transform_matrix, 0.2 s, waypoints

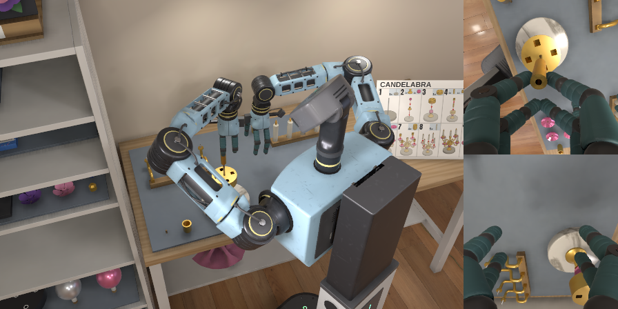R 461 -140 178, 4 9 -100, -91 42 0, 88, tips 19 -52 131, 19 52 132, -19 51 131, -19 -52 132. L 416 22 272, -1 2 -100, 79 -62 -2, 11, tips 18 11 131, 19 -16 131, -19 -6 128, -19 5 128. Base. Camera -455 731 1285, 57 -47 -68, -65 -76 -3
right matrix: -0.415 -0.909 0.042 0.461 -0.904 0.417 0.090 -0.140 -0.099 0.000 -0.995 0.178; gripper: 0.088; thumb: 0.019 -0.052 0.131; index: 0.019 0.052 0.132; middle: -0.019 0.051 0.131; ring: -0.019 -0.052 0.132
left matrix: 0.617 0.787 -0.011 0.416 0.787 -0.617 0.021 0.022 0.010 -0.022 -1.000 0.272; gripper: 0.011; thumb: 0.018 0.011 0.131; index: 0.019 -0.016 0.131; middle: -0.019 -0.006 0.128; ring: -0.019 0.005 0.128
base: 0.000 0.000 0.000

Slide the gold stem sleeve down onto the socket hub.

right matrix: -0.415 -0.909 0.041 0.462 -0.904 0.417 0.089 -0.139 -0.098 0.000 -0.995 0.178; index: 0.019 0.053 0.131; middle: -0.019 0.052 0.132
left matrix: 0.618 0.786 -0.010 0.416 0.786 -0.617 0.021 0.022 0.010 -0.021 -1.000 0.221; gripper: 0.000; thumb: 0.018 -0.001 0.126; index: 0.019 0.006 0.121; middle: -0.019 0.005 0.123; ring: -0.019 -0.005 0.123
